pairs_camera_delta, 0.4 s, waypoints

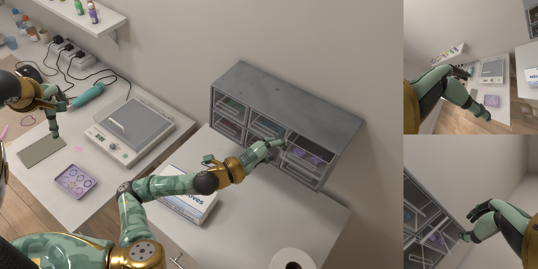R 185 45 780, 77 8 63, 47 -73 -49, 32, tips 12 17 104, 18 61 105, 3 61 105. L -318 -39 699, 0 64 77, 9 77 -63, 81, tips 13 10 103, 18 -89 104, 3 -89 105. Camera 1838, 0 -64 -77

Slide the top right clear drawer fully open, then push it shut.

R: position x=+25 y=+39 z=+18 rotation rx=+14.3 ry=+4.1 rz=-20.4 grip=+1 thumb thumb_x=+0 thumb_y=+0 thumb_z=+0 middle middle_x=+0 middle_y=+0 middle_z=+1 | L: position x=+1 y=+0 z=-1 rotation rx=+0.1 ry=+0.0 rz=+0.0
